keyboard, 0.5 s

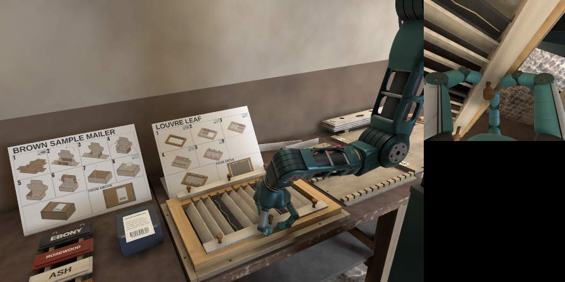R 135 530 586, 2 100 -5, 39 -5 -92, 32, tips 0 -32 137, 17 10 133, -17 10 134. Base. Camera 1369, -3 38 92, 100 8 0

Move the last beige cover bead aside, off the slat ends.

> r11 x15
